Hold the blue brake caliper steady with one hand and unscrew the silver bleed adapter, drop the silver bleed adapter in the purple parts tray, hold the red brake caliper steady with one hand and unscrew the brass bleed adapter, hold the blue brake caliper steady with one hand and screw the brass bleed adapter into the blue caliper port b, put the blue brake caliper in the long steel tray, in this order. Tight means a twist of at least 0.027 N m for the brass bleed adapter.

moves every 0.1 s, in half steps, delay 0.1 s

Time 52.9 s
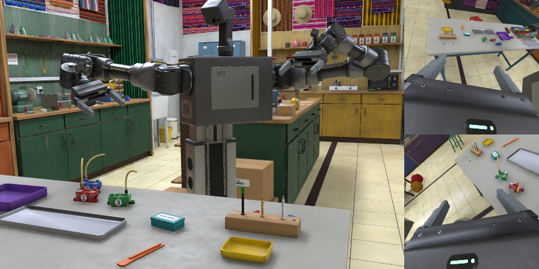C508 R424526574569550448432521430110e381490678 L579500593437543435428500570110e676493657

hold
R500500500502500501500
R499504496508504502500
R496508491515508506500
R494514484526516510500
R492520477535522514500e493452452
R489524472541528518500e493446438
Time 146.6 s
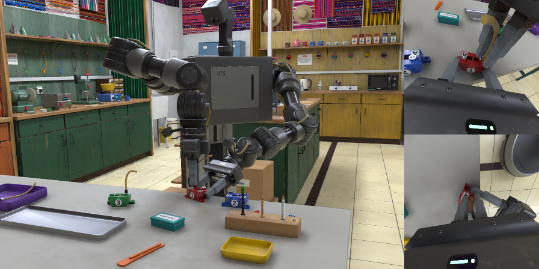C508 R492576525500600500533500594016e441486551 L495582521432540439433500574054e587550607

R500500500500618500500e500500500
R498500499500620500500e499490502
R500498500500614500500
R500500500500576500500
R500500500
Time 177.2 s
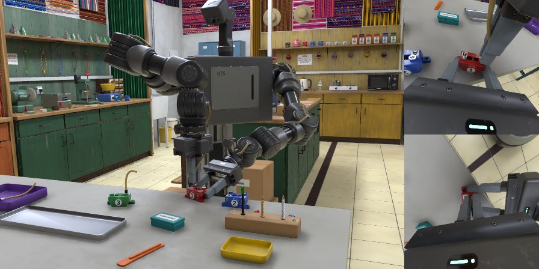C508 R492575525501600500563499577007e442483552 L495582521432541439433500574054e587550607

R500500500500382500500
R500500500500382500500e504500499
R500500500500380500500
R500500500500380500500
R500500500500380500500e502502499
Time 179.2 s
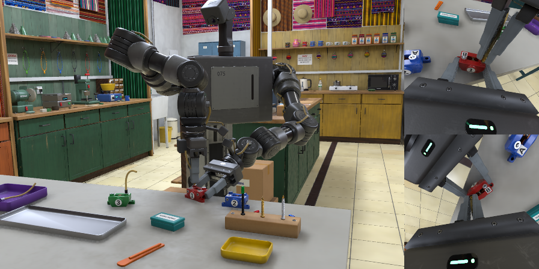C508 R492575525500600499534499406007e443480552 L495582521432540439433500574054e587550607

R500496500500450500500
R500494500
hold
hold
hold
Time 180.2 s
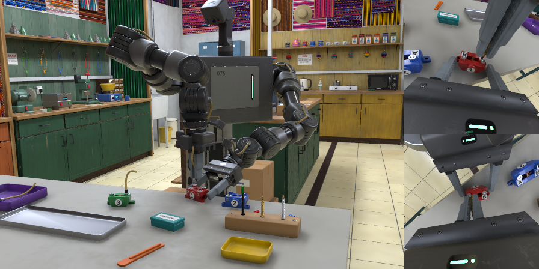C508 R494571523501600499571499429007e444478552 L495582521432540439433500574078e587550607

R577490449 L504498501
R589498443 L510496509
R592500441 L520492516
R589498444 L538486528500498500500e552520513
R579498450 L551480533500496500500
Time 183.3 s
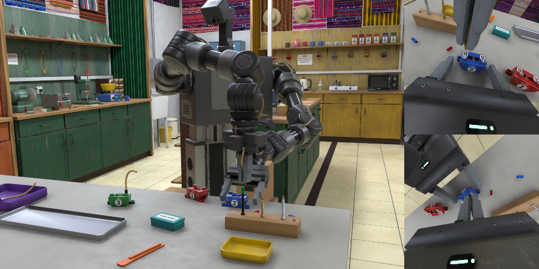C508 R525569503500600499571499429007e486483550 L521582504464540416408500540080e592552608

L500500500500500500460
L500500500500500500460
L499500502500500500460
L501500502500500500490
L501500502500500500490
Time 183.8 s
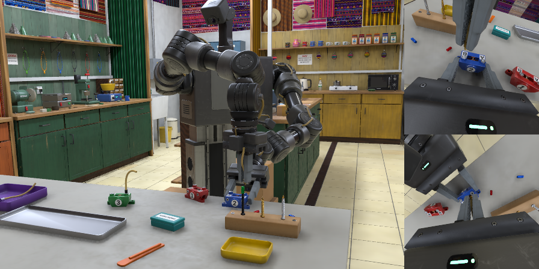C508 R525569503500600499571499429007e486483550 L521582504464540416408500540054e591552608

L500500500500500500490
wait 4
R500504500
R500510500
R500516500
R502520501
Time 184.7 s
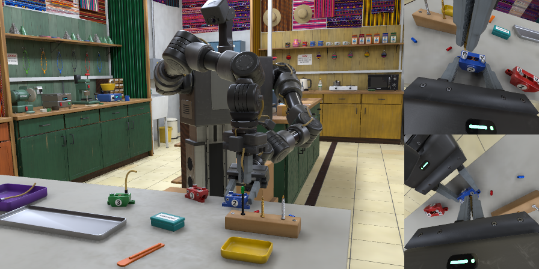C508 R525570503500600499571499429007e486484550 L521582504464540416408500540054e591552608

R502520501
R502518501
R500512500
R500510500
R500506500
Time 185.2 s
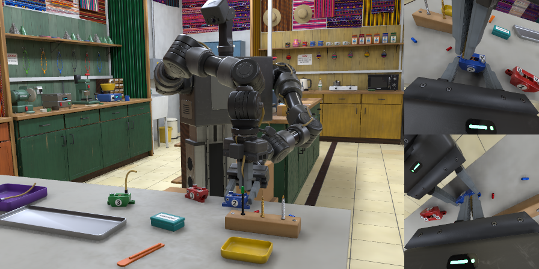C508 R525575503500600499570499429007e486487549 L521582504464540416408500540054e592552608

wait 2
R500506500
R500504500
hold
R501504502
R502502501
R501502498
hold
R498504499
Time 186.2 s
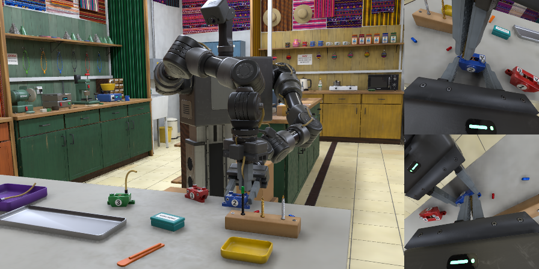C508 R525575503500600499570499429007e487487549 L521582504464540416408500540054e591552608

hold
R498502499
R498502501
R497502503
R499504504
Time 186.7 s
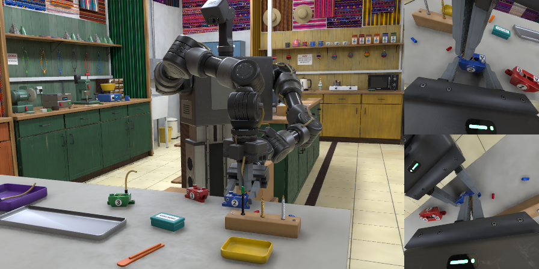C508 R525575503501600499571499429007e486487549 L521582504464540416408500540054e591552608

hold
R501502502
R503504503
R504504501
hold
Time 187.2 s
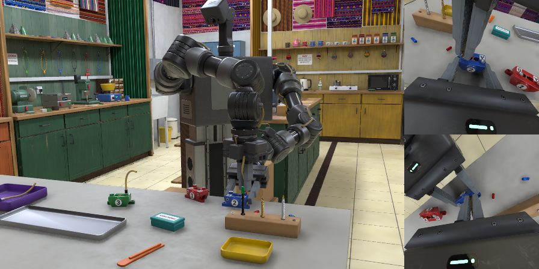C508 R525575503500600499570499429007e486487549 L521582504464540416408500540054e592552609

R504502499
R505504497
hold
R501502496
hold
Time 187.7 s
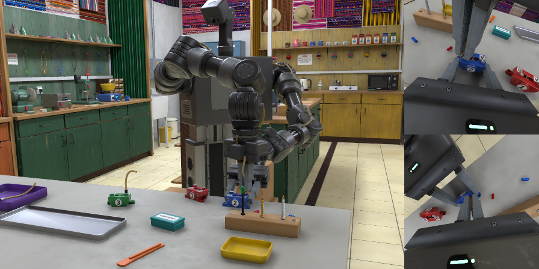C508 R526575503500600499570500429007e487487550 L521582504464540416408500539054e592552608

R499502496
R497502495
R495502494
R493502496
R492502498
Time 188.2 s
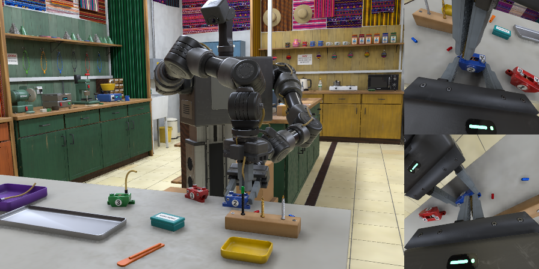C508 R526575503500600500571500429007e487487550 L521582504464541416408500540054e591552608

R494502500
hold
R498502501
R499504502 L504500501
R499502502
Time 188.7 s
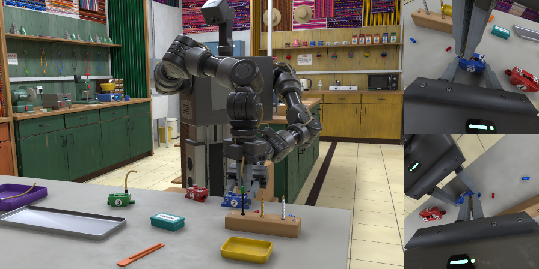C508 R525575503501600499571499429007e486487549 L520582504463540416408500540054e591552608

R499502502
R498504501
R497504503
R497502503
hold
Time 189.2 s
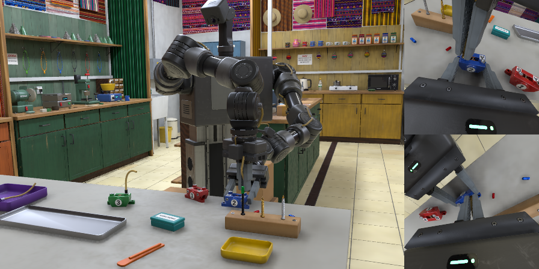C508 R525575503501600499571499429007e486487549 L521582504463540416408500540054e591552608

R498504506
hold
R500504506
R500500500500500500500 L500500500500500500500
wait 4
R500502500502500501500
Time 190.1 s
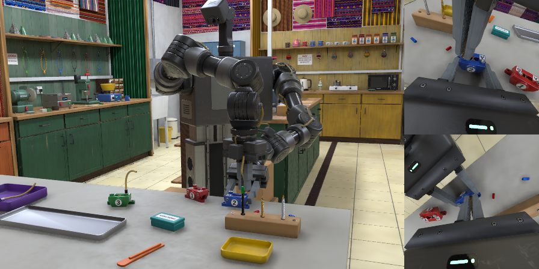C508 R525575503501600499571499429007e485486549 L521582504464540416408500540054e592552609

R500504500502508501500
R500504500502546501500
R500504500502586501500
R500504500502612501500
R500504500500618500500
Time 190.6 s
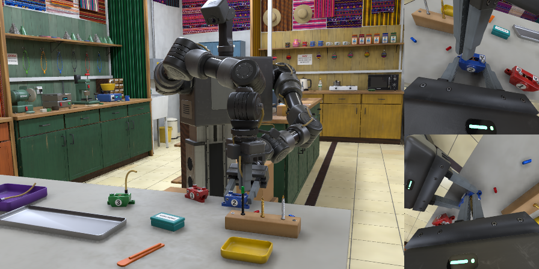C508 R525575503500600500539500408007e486488549 L521582504464540416408500540054e592552609

R500504500500618500500e501512498
R500504500500620500500e498504499
R500504500500620500500e502498501
R500504500500618500500e500500500
R500504500500620500500e500500500
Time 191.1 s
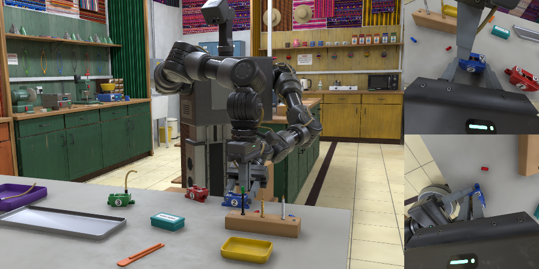C508 R525575503500600500442500419007e486491549 L521582504463540416408500540054e592552609

R500504500500618500500
R500504500500618500500e502500501
R500504500500618500500
R500504500500620500500e502498501
R500504500502618501500
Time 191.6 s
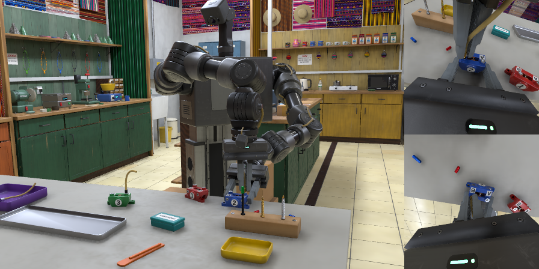C508 R525575503500600499400500507007e486491549 L521582504464540416408500540054e592552608

R500504500502618501500e504500501
R500504500500618500500e502498501
R500504500500618500500e500498500
R500504500500618500500e500502500
R500504500500618500500e500500500
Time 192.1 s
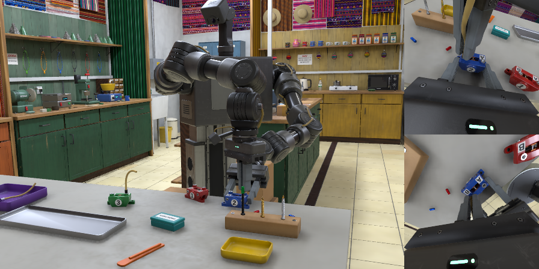C508 R525575503500600500454500589007e486491549 L521582504464540416408500540054e592552609

R502504501500616500500e500500500
R502504501500620500500
R500504500500620500500e504508499
R500504500500618500500e500502500
R500504500500618500500e502500501
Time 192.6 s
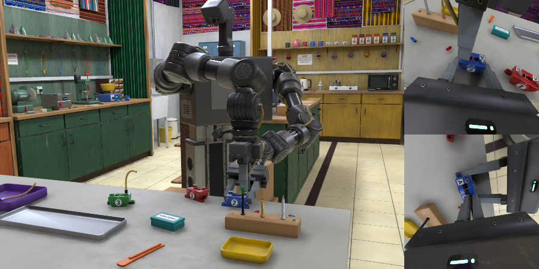C508 R525575503500600500552500586007e486492549 L521582504464540416408500540054e592552609

R500504500501616498500e500500500
R500504500501610498500e500498500
R500500500500572500500
R500496500500530500500
hold
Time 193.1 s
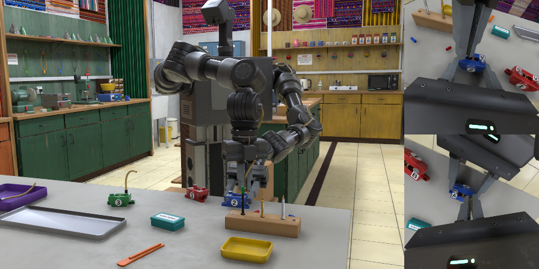C508 R525575503500600500598500521007e486491549 L521582504464540416408500540054e592552609

R502496501
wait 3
R500496500
R500494500
hold
hold
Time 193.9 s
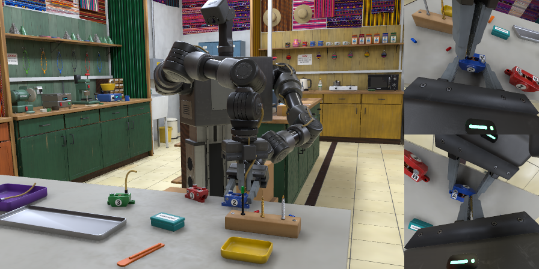C508 R525575503500600500598500520007e486491549 L521582504464540416408500540054e592552609

R502494501
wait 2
R500500500500500500515
R500502500500492500509
R500502500500454500500
R499502502502412501500
R499502502502386501500e505476506
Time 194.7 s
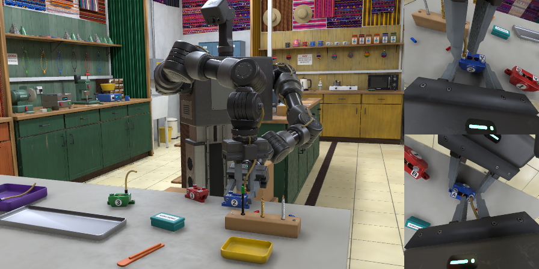C508 R525575503500600499595500531016e486490549 L521582504464540416408500540054e592552609

R500500500500380500500
R499500502500380500500e499488502
R499500502500380500500e496502499
R500502500500382500500e496504499
R500500500500378500500e500500500
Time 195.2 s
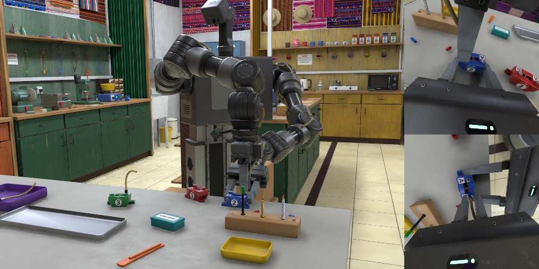C508 R525575504500600500524500597016e487487549 L521582504464540416408500540054e592552609

R500498500500380500500e502500501
R500498500500380500500e500500500
R500500500500382500500e500500500
R500500500500382500500e500500500
R500500500500382500500e500502500
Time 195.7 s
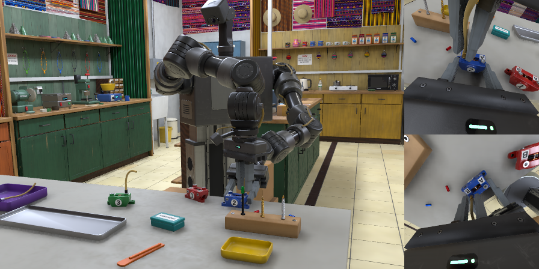C508 R525575503500600500428500569016e487487550 L521582504463540416408500540054e592552609

R500500500500378500500e500500500
R500500500500380500500e500500500
R500500500500380500500e500500500
R500500500500380500500e498502499
R500500500500378500500
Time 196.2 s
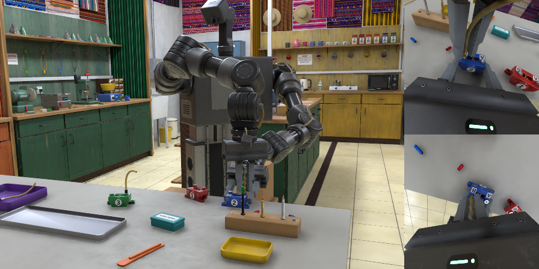C508 R525575503500600500404500473016e487487550 L521582504463540416408500540054e592552609

R500500500500380500500e500500500
R502498501500380500500e498504499
R500500500500382500500e494506498
R500500500500382500500
R500500500500382500500e502498501
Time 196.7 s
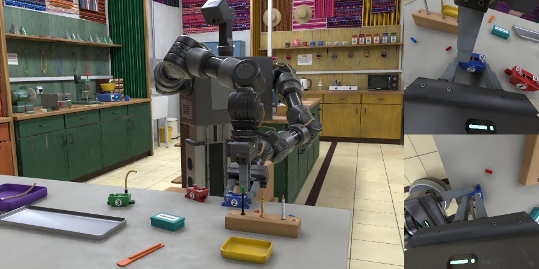C508 R525575503500600500476500403016e487487549 L521582504464540416408500540054e592552609

R500498500500380500500
R500500500500380500500e498492501
R500500500500388500500
R500500500500426500500
R499500502502470501500
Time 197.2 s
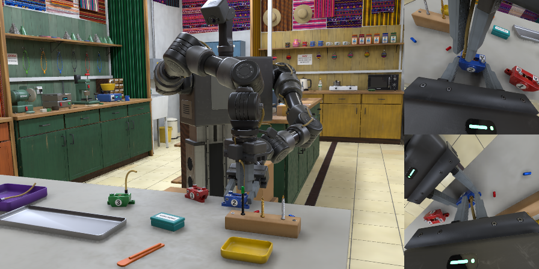C508 R525575503500600499570500429016e487485550 L521582504464540416408500540054e592552609

hold
R500500500500500500484
hold
hold
hold
